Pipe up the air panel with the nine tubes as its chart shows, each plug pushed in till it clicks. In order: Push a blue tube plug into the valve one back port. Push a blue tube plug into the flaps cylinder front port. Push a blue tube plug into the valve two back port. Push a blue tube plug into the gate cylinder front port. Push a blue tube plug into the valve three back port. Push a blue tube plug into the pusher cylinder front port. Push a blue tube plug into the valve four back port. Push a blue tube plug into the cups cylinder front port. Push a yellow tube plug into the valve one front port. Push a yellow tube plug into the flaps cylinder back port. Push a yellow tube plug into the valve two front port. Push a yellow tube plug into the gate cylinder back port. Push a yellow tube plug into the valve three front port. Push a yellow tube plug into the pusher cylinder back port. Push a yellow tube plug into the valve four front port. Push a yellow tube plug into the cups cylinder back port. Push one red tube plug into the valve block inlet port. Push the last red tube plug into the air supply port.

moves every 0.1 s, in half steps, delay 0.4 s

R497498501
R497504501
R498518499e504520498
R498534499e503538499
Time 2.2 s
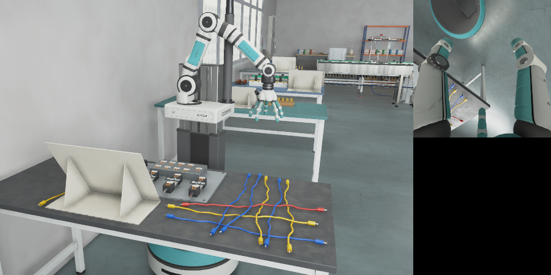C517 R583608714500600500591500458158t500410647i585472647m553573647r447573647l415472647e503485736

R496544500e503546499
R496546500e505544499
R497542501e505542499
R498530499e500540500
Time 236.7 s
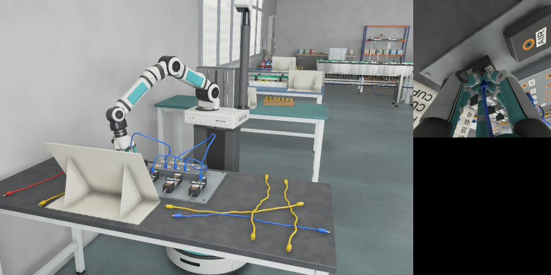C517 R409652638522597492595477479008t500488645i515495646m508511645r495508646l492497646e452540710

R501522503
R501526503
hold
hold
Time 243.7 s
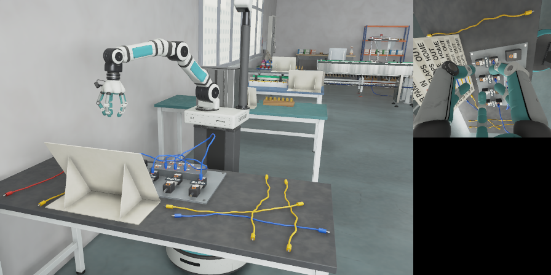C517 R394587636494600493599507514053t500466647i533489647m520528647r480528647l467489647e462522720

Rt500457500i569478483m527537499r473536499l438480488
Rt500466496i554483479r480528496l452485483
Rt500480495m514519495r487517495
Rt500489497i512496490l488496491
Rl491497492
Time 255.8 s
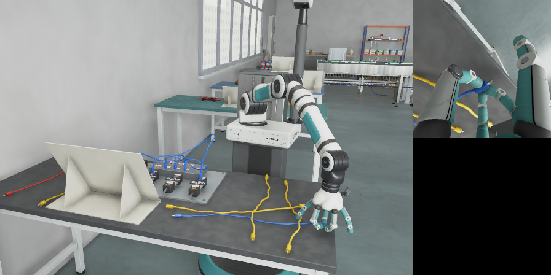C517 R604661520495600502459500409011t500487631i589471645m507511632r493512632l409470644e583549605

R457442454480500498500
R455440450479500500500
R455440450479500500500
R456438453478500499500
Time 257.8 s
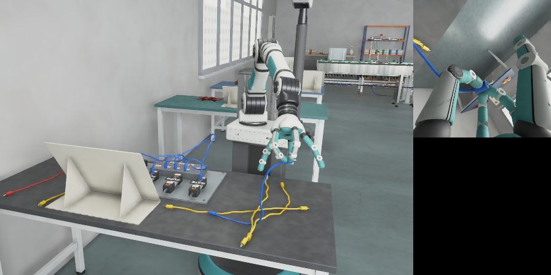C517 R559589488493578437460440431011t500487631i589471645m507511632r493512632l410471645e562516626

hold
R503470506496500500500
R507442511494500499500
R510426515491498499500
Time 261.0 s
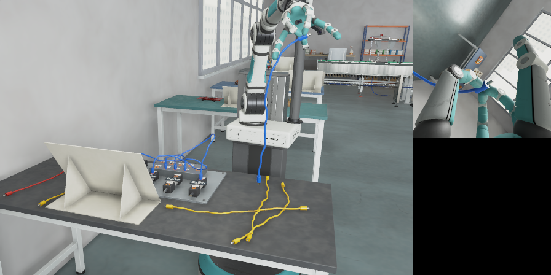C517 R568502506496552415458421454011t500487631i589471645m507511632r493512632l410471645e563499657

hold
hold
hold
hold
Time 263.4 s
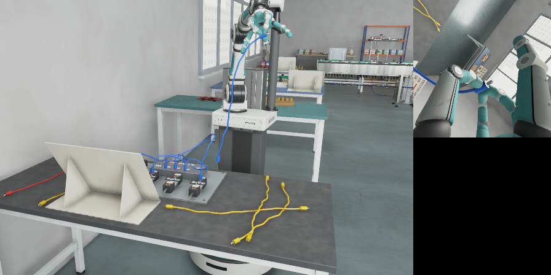C517 R551502584496552415459421454011t500487631i589471645m507511632r493512632l410471645e546499734

hold
hold
hold
hold
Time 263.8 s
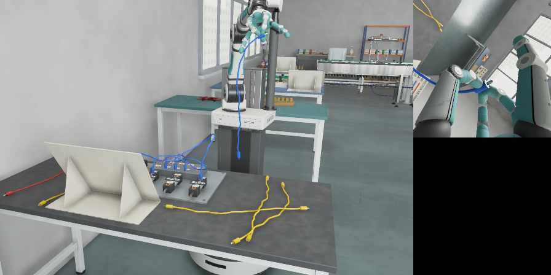C517 R551502585496552415459421454011t500487631i589471645m507511632r493512632l410471645e545499736

hold
hold
hold
R492502502506486522500
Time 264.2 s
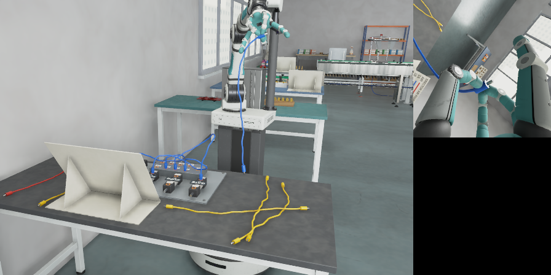C517 R551502585496552415459421454011t500487631i589471645m507511632r493512632l410471645e545499736

R484508500512472544500
R479514497515462557500
R475518495519454567500
R475520495520448569500
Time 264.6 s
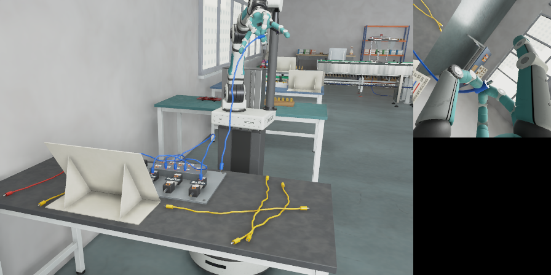C517 R550502585496553415466420451011t500487631i589471645m507511632r493512632l410471645e545499736

R474520497521444568500
R474518497519442567500
R475518495518442564500
R475522495519440562500
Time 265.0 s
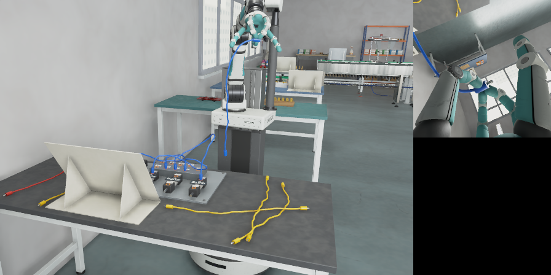C517 R545507584496562422524425438011t500487631i589471645m507511632r493512632l410471645e544502729

R474528497520442558500
R478546499517454542500
R483562502513468529500
R487566506512482516500
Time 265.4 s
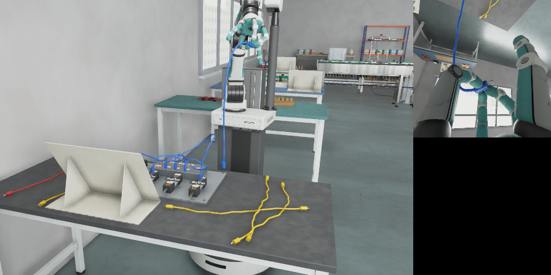C517 R541511582496571429573454450011t500487631i589471645m507511632r493512632l410471645e543505722

R490562508509494505500
R493564512509500501500m493487489r507488489
R497568517510500499500
R501574526514500499500
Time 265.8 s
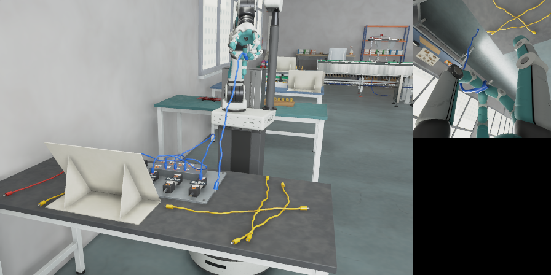C517 R536525582496579438595485474011t500487631i589471645m507511632r493512632l410471645e542508718

R506578534519500499500
R509578540522500499500
R511580545524500498500
R510580547524500498500
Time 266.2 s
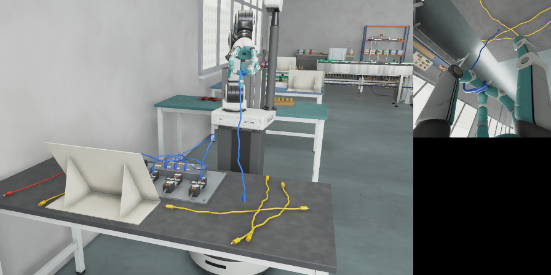C517 R536541585496584445595487473011t500487631i589471645m507511632r493512632l410471645e541506720

R510582547524500498500
R511582548524500498500
R512582551523500497500
R513582554522500499500
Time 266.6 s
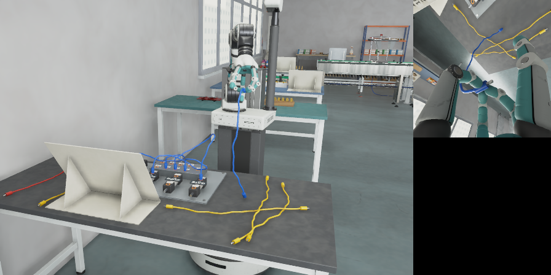C517 R538557593497591459595490471011t500487631i589471645m507511632r493512632l410471645e542506721

R513582556519500499500
R517584558515500497500
R519582562513500498500
R520582565512500500500
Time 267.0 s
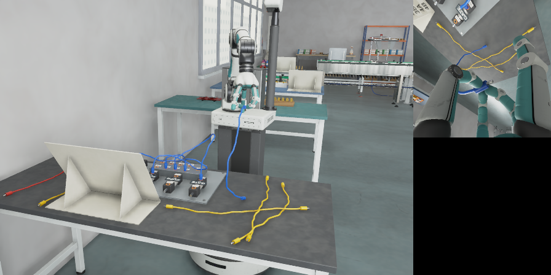C517 R541579605498597477595494470011t500487631i589471645m507511632r493512632l410471645e543505721

R519582567510500499500
R518584568510500499500
R520582569509500501500
R521582568507500500500
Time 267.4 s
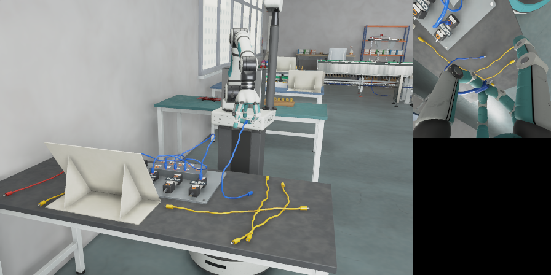C517 R545598619499599487595497469011t500487631i589471645m507511632r493512632l410471645e544504724

R521582568507500500500
R519580567507500500500
R519578567507500500500
R519574567505500499500
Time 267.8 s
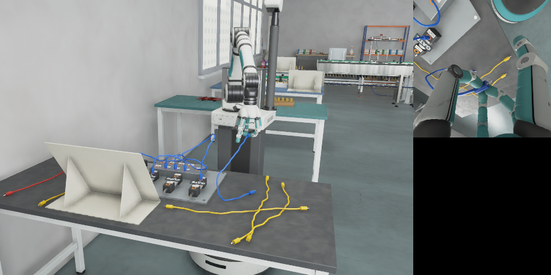C517 R549615632499600493595499469011t500487631i589471645m507511632r493512632l410471645e545503725

R520570565
R518566564503500499500t500513490r506487489
R518564564
R518560561
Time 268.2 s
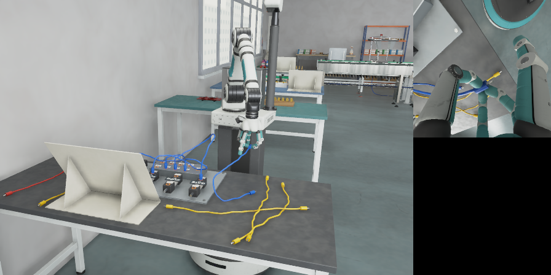C517 R555635648500600499595500469011t500487631i589471645m507511632r493512632l410471645e547504724

R517558558
R516556551
R513552542
R509546533
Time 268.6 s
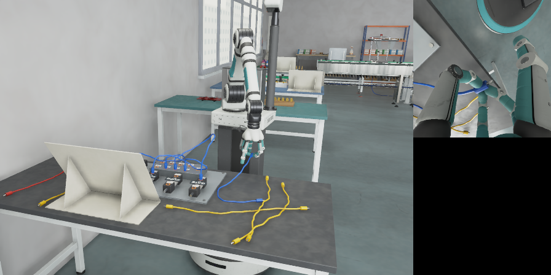C517 R559650661500600500595500469011t500487631i589471645m507511632r493512632l410471645e549505722

R505538526
R503522515
hold
hold
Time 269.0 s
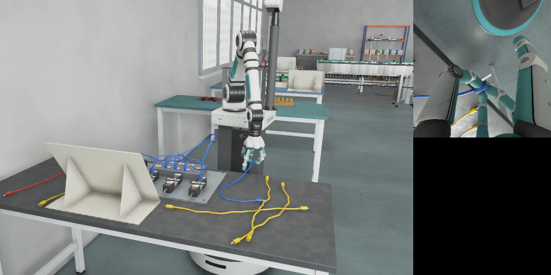C517 R562662670500600500595500469011t500487631i589471645m507511632r493512632l410471645e553509717

hold
Rt500507495m496493495r503493495
Rt500499500m500499500r500499500
Rm500501500r500501500
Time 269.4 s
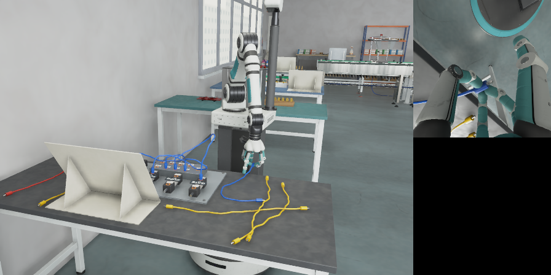C517 R563665672500600500595500469011t500487631i589471645m507511632r493512632l410471645e553510715

Rm501501500r499501500
Rt500500499
Rm501500499r499501499
Rt500495499i502500499m504504499r497504499l499500499
Rt500490500i512496493m507508499r494507500l488496493
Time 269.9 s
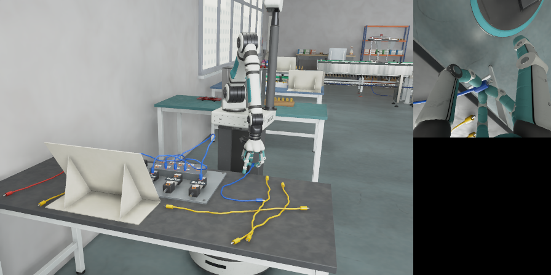C517 R563665672500600500595500469013t500485632i589471645m507512633r493512633l410471645e553510715

Rt500490501i513496492m507508500r495506501l484495490
Rt500495501i513496492m504504501l483495488
Ri512496492l489496491
Ri509497493r499500500l492497493
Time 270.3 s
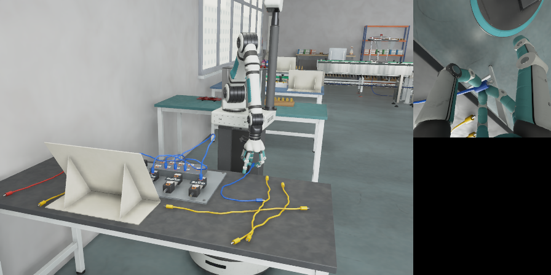C517 R563665672500600500595500469019t500482631i590471645m509515632r491515632l409471645e553510715

Ri507498494
Ri504499496
Ri503499497
Rl499500499
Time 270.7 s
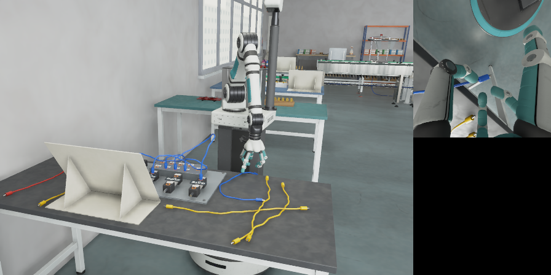C517 R563665672500600500595500469033t500475632i607465634m514520633r487520633l391465633e553510715

hold
hold
R499470502
R498440499500502500500
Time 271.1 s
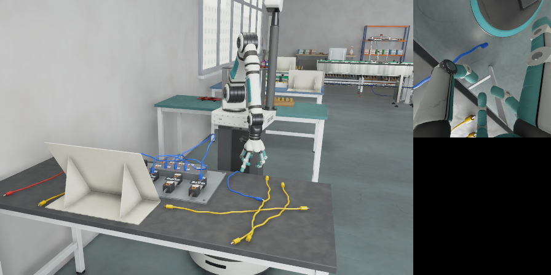C517 R563665672500600500595500469033t500475632i612464630m514520633r486520632l388463630e553510715

R496424491503514499500
R492426479505528499500
R485442459510550499500
R480462442516568500500
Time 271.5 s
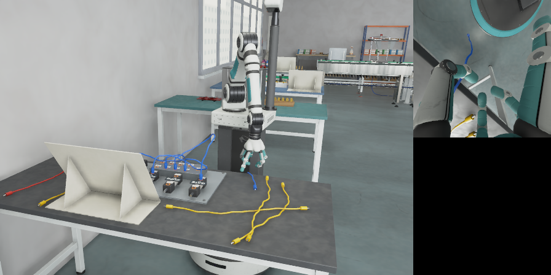C517 R563662672500600500595500469033t500475632i612464629m514520633r486520632l387463629e553509717

R478470434518578501500
R477470433519582504500
R477470433520582505500
R477470433521582508500
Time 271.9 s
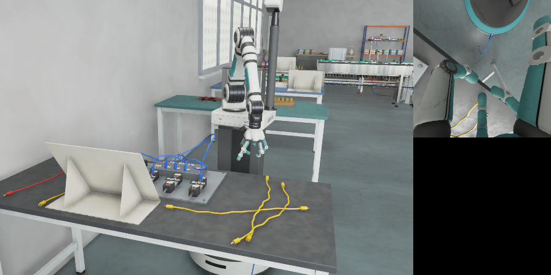C517 R560646665502600506582502443033t500475632i612464629m514520633r486520632l387464629e549505723

R477470433521582512500
R477470436521578515500
R480474447520566514500
R485480461515550511500
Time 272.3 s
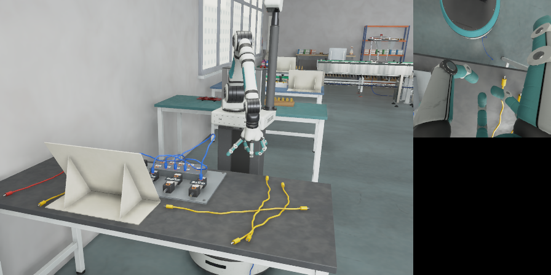C517 R556640650506598519533516407033t500475632i612464629m514520633r486520632l387464629e546511713

R493488480508526507500
hold
hold
R498498503
